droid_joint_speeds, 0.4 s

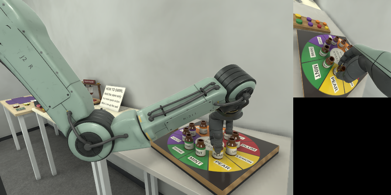R joints 10 19 92 34 -95 -61, 622 31 78, 0 0 -100, 51 86 0, 24, tips 20 33 149, 31 74 149, 9 77 150, -13 52 67. Torso joints 692. Base. Camera 307 -401 384, 19 95 -24, 97 -22 -8

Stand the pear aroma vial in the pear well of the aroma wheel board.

[0.00, 0.00, -0.01, 0.00, 0.01, 0.00, 0.78, -0.001, -0.034, 0.007, 0.003, 0.012, 0.003, 0.001, 0.020, 0.007, 0.000, 0.000, 0.000, 0.000, 0.000, 0.000, 0.000]
